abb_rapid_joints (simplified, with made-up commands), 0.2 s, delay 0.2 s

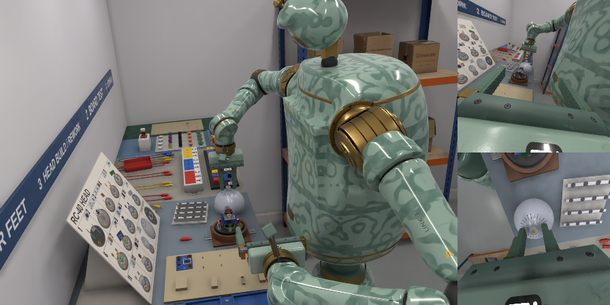R joints 49 81 -73 136 -141 89 119, 283 -325 95, 0 1 -100, 100 3 0, 32. L joints -21 60 -10 129 158 -60 93, 243 144 208, 2 -100 -1, -100 -2 0, 110. Torso joints 376. Base. Camera 380 923 718, -8 -92 -37, -99 11 -7
T_ROB_R: MoveAbsJ [49.4,81.2,-73.2,136.1,-141.5,89.2,119.4], v10, fine, tool0;
T_ROB_R: g_MoveTo 31.9;
T_ROB_L: MoveAbsJ [-21.3,60.1,-10.3,128.7,157.7,-59.8,93.3], v10, fine, tool0;
T_ROB_L: g_MoveTo 110.0;
Set_torso [376.0];
Set_base [0.0,0.0,0.0];

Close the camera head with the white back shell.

T_ROB_R: MoveAbsJ [49.0,80.9,-73.3,135.7,-141.9,88.7,120.1], v10, fine, tool0;
T_ROB_R: g_MoveTo 0.0;
